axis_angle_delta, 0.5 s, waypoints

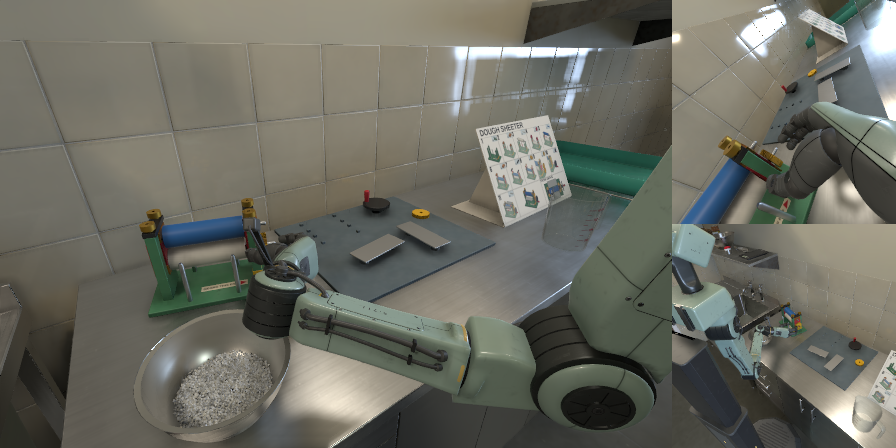R 667 11 109, 94 -16 -30, -21 -97 -14, 56, tips 19 19 149, 31 94 150, 8 93 150, -14 48 80. Base. Camera 209 378 448, 55 -71 -45, -79 -61 -2

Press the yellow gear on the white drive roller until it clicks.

position: 3.3 -0.6 -1.1; rotation: 0.20 0.94 0.27 0.1; gripper: 5.6; thumb: 0.0 0.0 0.0; index: 0.0 0.0 0.0; middle: 0.0 0.0 0.0; ring: 0.0 0.0 0.0
